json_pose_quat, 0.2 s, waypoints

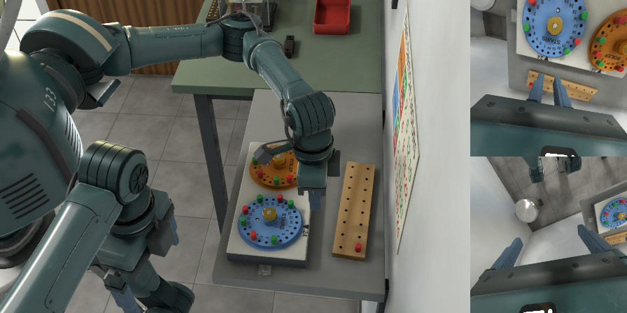R 344 -92 247, 0 0 -100, 0 100 0, 110. L 499 210 108, 5 1 -100, -20 98 0, 20. Base. Camera 653 -404 885, -31 62 -72, 93 36 -9
{"right": {"position": [0.344, -0.092, 0.247], "rotation": [0.000, 0.000, 1.000, 0.000], "gripper": 0.110}, "left": {"position": [0.499, 0.210, 0.108], "rotation": [0.028, -0.098, 0.995, 0.003], "gripper": 0.020}, "base": [0.000, 0.000, 0.000]}

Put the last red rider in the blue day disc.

{"left": {"position": [0.540, 0.198, 0.094], "rotation": [0.030, -0.098, 0.995, 0.003]}}
